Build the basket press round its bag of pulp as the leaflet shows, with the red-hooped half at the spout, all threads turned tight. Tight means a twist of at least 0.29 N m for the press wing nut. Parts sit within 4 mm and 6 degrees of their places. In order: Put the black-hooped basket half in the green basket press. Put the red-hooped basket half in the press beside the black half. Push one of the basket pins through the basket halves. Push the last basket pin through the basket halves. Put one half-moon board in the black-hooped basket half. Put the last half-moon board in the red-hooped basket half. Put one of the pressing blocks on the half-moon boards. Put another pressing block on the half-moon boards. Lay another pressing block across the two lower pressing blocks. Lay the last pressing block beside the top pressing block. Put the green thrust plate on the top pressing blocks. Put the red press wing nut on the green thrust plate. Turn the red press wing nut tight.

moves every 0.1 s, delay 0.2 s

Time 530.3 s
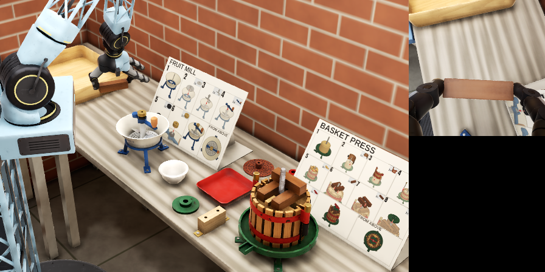C532 R418747745486588545594497535104t500438676i530626655m500566680r470626656e443585655

R540482468500508500500
R539484466500508500500
R539486464500508500500e492489459
R538488461500508500500e489489463
R537489461500509500500
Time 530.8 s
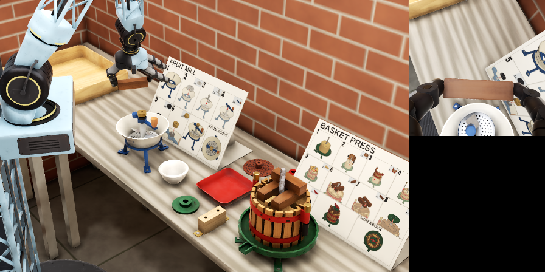C532 R438738729492588547598497521104t500438676i530626655m500566680r470626656e440579632

R536490459500509500500
R537491457500508500500
R537492455500508500500
R536493455500508500500
R535493454499509500500
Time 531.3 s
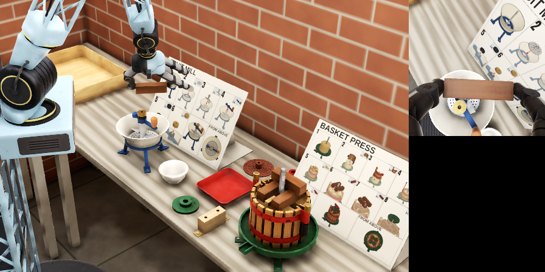C532 R456733708499588548600497507104t500438676i530626655m500566680r470626656e434575614

R534493453499509500500
R534494453500509500500
R534495452500509500500
R533495451500508500500
R531495451499508500500
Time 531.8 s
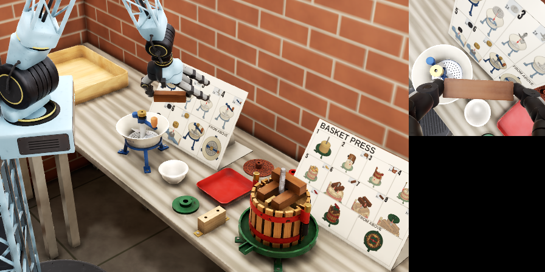C532 R474729684506588547600498492104t500438676i530626655m500566680r470626656e427574600

R530495451499509500500
R530495450499509500500
R530495450500509500500
R530496449500509499500
R529497449499509500500
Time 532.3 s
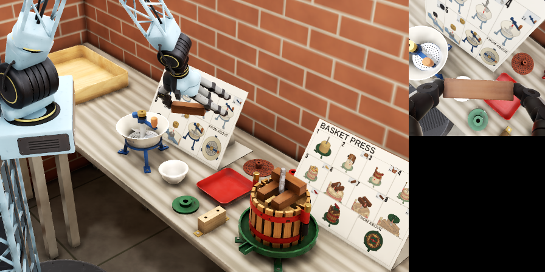C532 R490727659513588546597498477104t500438676i530626655m500566680r470626656e421573591

R528497449499509500500
R528497450499509500500
R528498449500510500500
R529498449500510500500
R529499449499510499500
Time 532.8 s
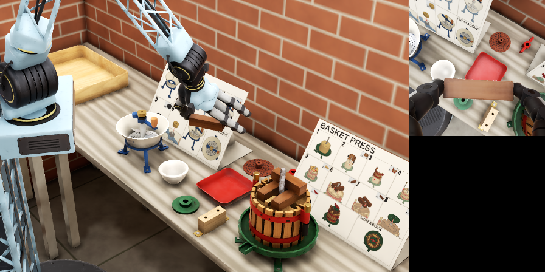C532 R503725636519588543593498464104t500438676i530626655m500566680r470626656e420574586

R529499450499510499500
R529500450499510500500
R530502451500511500500
R532504451499511499500
R533506453499512499500
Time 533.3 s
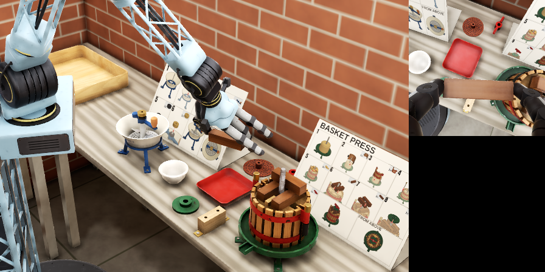C532 R519725608526588539585498447104t500438676i530626655m500566680r470626656e423579577

R536508455499512500500
R538512460500512500500
R540515466500511499500
R536518473499509499500
R529518481499507499500
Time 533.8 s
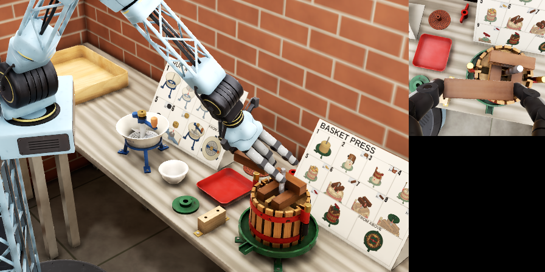C532 R534728587533588534574498433104t500438676i530626655m500566680r470626656e431585572

R519518489499505499500
R509517495
R503513499
hold
R500501501
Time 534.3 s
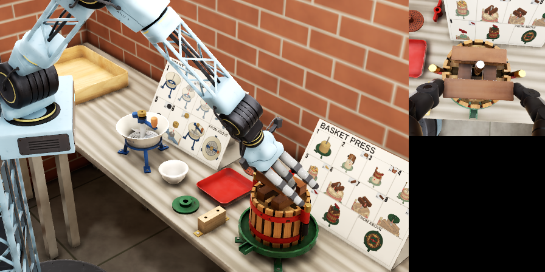C532 R547737577537588530566498425104t500438676i530626655m500566680r470626656e441594567

hold
hold
hold
hold
hold
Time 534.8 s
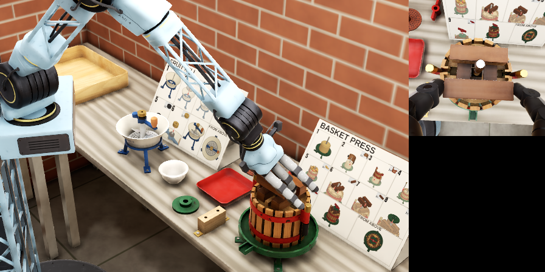C532 R547739578537588530566497425104t500438676i530626655m500566680r470626656e442595567

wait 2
R502504503500501501500
R505508506499501502500
R505511506
R502511503
R499510499
R499508499
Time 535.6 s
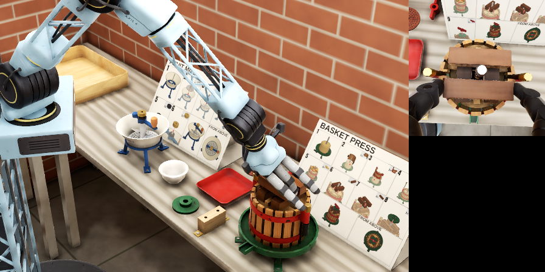C532 R549743579536589529566498425104t500438676i530626655m500566680r470626656e445597568

hold
Rt500496500
Rt500493500
Rt500490499
hold
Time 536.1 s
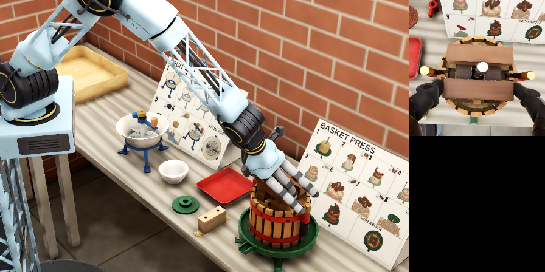C532 R548745579536589528565498424105t500433676i530626655m500562680r470626656e446598567

Rt500503500m500513498
Rt500512501m500514498
Rt500521501m500514498
Rt500513501m500509499
R500500500t500502501m500504501
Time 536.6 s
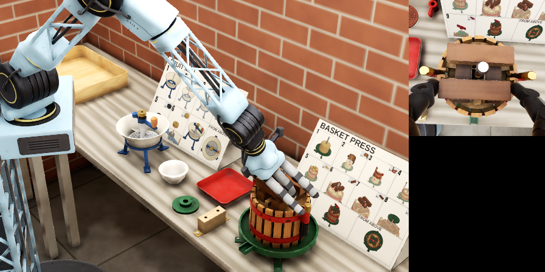C532 R548745579536589528566498425109t500436676i530626655m500568679r470626656e446598567

Rt500494500m500498502
Rt500488500m500496503
Rt500494499m500498501
Rt500498500m500499501
Rt500502500m500500499
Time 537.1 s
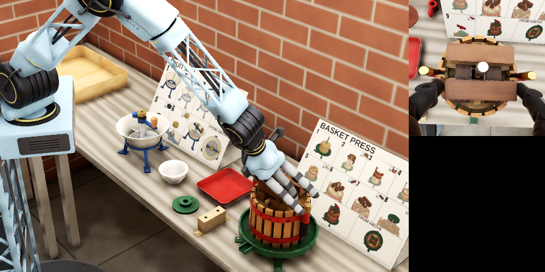C532 R548745579536589528566498425115t500433676i530626655m500571681r470626656e446598567

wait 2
R500499500t500493500i500498502m500504498r500499501
R500498500m500501498
Rm500500499r500499501
Rm500497499
R500499500
hold
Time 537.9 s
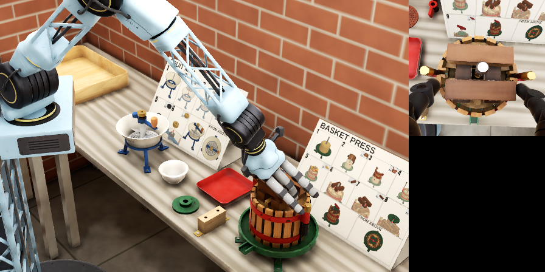C532 R548745579536589528566498425119t500428676i530624657m500571678r470625657e446598567

hold
hold
R499492501500501500500
R498484502500502500500
R496480503499503500500
R494485504499503501500
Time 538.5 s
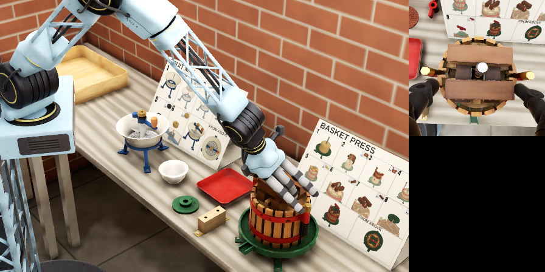C532 R548741579536589528565498424119t500428676i530624657m500570678r470625657e444596569

R496492503499502501500
hold
hold
hold
hold
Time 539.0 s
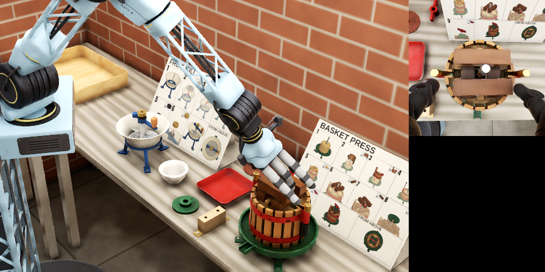C532 R547737580537589526562497422119t500428676i530624657m500570678r470625657e442592573

hold
Rt500497501m500503501
Rt500490501m500510501
Rt500485501m500516501
Rt500486501m500516500
Rt500492500m500511499
Rt500496500
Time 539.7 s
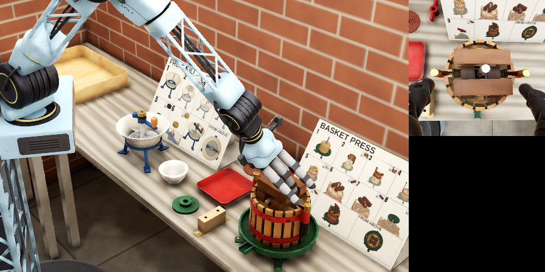C532 R547737580536589526562497422148t500414677i530624657m500586679r470625657e442592573

Rt500495499
hold
R498500501500501500500t500500499m500498500
R490499504499504501500t500506499m500495500
R480498510498507502500t500509499m500491500
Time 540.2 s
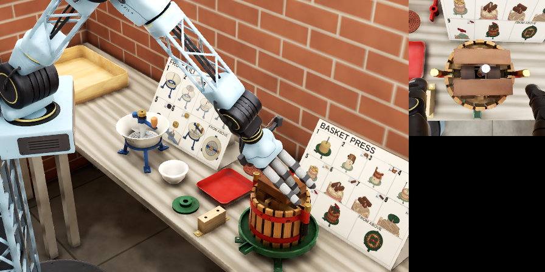C532 R547738581537589526562497422152t500408677i530624657m500590678r470625657e442592573

R468499518497511503500t500510499m500490500
R460503524496515503500t500510499m500489500
R455510529496517504500t500509500m500489500
R454516532497517504500t500507500m500489500
R455522534498517505500t500506500m500489500
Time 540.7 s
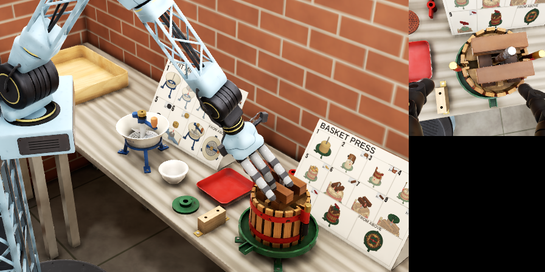C532 R531739589537592514545496411129t500422676i530624657m500575678r470625657e437582587

R457526533498518505500t500506500m500489500
R459528535499517505500t500507500m500489500
R461531535500516506500t500508500m500489500
R462533533501516508500t500508500m500488500
R465534532501516509500t500508500m500488500
